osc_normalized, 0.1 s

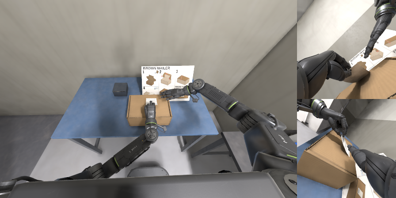R 551 -185 159, 4 21 -98, 22 95 21, 23, tips 46 87 62, 22 118 85, 3 129 86, -15 122 82, -33 102 74. L 499 -39 189, 86 -1 -51, -51 0 -86, 0, tips 13 -35 104, 19 -44 105, 5 -44 104, -8 -35 47, -18 -35 43. Base. Head -2 51. Camera 129 -5 713, 62 -2 -78, -4 -100 0

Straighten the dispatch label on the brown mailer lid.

[0.004, 0.036, -0.006, 0.000, 0.000, 0.000, 0.41, 0.000, 0.000, 0.000, 0.000, 0.000, 0.000, 0.000, 0.000, 0.000, 0.000, 0.000, 0.000, 0.000, 0.000, 0.000, -0.008, 0.001, -0.017, 0.000, 0.008, 0.001, 1.00, 0.000, 0.000, 0.000, 0.000, 0.000, 0.000, 0.000, 0.000, 0.000, 0.000, 0.000, 0.000, 0.000, 0.000, 0.000, 0.000, 0.000, 0.000, 0.000, 0.000]
